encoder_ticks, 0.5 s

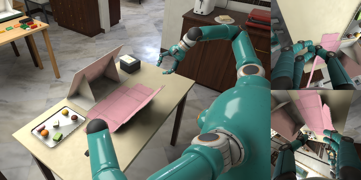R joints 98 89 -52 129 -86 64 76, 481 -159 285, 44 41 -80, -90 21 -39, 40, tips 0 -29 146, 12 28 147, -12 28 147. L joints 83 105 -65 120 -75 53 34, 471 324 158, 30 -30 -91, 95 5 30, 0, tips 0 -13 136, 12 -16 142, -12 7 141. Torso joints 414. Base. Camera 49 659 897, 46 -61 -64, -80 -60 1
3158,3061,1462,3511,1071,2771,2912,40,0,-29,146,12,28,147,-12,28,147,2990,3247,1307,3410,1194,2647,2439,0,0,-13,136,12,-16,142,-12,7,141,414,0,0,2048

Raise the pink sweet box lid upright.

3406,2693,1340,3488,1001,3093,3168,40,0,-29,146,12,29,147,-12,29,147,2991,3250,1308,3410,1196,2647,2438,0,0,-22,129,12,-16,143,-12,18,134,413,0,0,2048
